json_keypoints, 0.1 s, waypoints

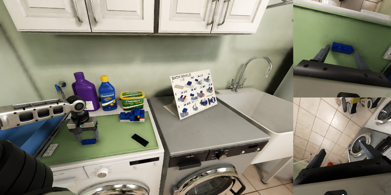R 279 -292 1088, 0 0 -100, 0 100 0, 110. L 246 519 885, 0 0 -100, -68 73 0, 75. Base. Head 36 29. Camera 114 54 1332, 71 52 -48, 59 -81 0
{"right": {"points": [278.7, -292.1, 1207.8, 278.7, -357.1, 1087.8, 278.9, -227.1, 1087.8]}, "left": {"points": [247.0, 518.9, 1005.4, 213.9, 553.4, 885.5, 278.9, 483.7, 885.4]}, "base": [0.0, 0.0, 0.000], "head": [0.628, 0.499]}

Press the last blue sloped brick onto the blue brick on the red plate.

{"right": {"points": [278.5, -291.9, 1207.3, 278.4, -356.8, 1087.2, 278.7, -226.8, 1087.3]}, "left": {"points": [246.3, 518.0, 998.4, 214.2, 553.8, 878.5, 278.1, 483.1, 878.2]}, "head": [0.613, 0.503]}
